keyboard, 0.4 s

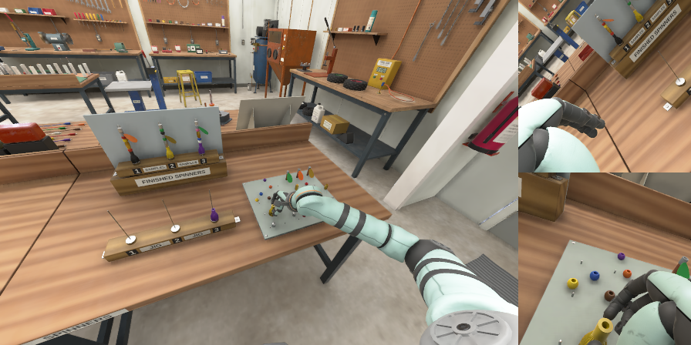R 76 520 423, -42 91 0, 0 1 100, 14, tips 14 21 90, 14 58 92, 5 36 62. L -458 233 -1, 0 100 0, 34 0 -94, 81, tips 13 10 103, 18 -89 104, 3 -90 105. Base. Head -20 32. Camera 551, 3 63 77, 100 -5 0

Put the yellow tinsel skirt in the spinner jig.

R> x7 thumb 0 5 0 index 0 -5 0
